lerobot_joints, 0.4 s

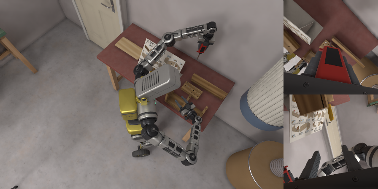R joints 67 39 -91 103 -16 50 79, 320 42 262, -42 90 -6, -91 -42 0, 50. L joints 120 37 -105 47 104 -110 82, 536 367 441, -2 2 -100, 96 -29 -2, 42. Torso joints 477. Base. Camera -17 -509 1580, 4 43 -90, 99 -12 -2
{"right_j1.pos": 67.1, "right_j2.pos": 39.1, "right_j3.pos": -90.8, "right_j4.pos": 102.6, "right_j5.pos": -16.1, "right_j6.pos": 49.6, "right_j7.pos": 78.6, "right_grip.pos": 45, "left_j1.pos": 120.0, "left_j2.pos": 37.0, "left_j3.pos": -104.7, "left_j4.pos": 46.7, "left_j5.pos": 103.8, "left_j6.pos": -110.0, "left_j7.pos": 81.9, "left_grip.pos": 38, "t1.pos": 476.9, "forward.pos": 0.0, "left.pos": 0.0, "turn_left.pos": 0.0}

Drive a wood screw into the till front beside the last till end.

{"right_j1.pos": 80.6, "right_j2.pos": 28.8, "right_j3.pos": -95.9, "right_j4.pos": 98.0, "right_j5.pos": -34.4, "right_j6.pos": 60.9, "right_j7.pos": 68.6, "right_grip.pos": 45, "left_j1.pos": 120.1, "left_j2.pos": 36.9, "left_j3.pos": -104.7, "left_j4.pos": 46.4, "left_j5.pos": 103.8, "left_j6.pos": -110.2, "left_j7.pos": 81.7, "left_grip.pos": 29, "t1.pos": 476.3, "forward.pos": 0.0, "left.pos": 0.0, "turn_left.pos": 0.0}
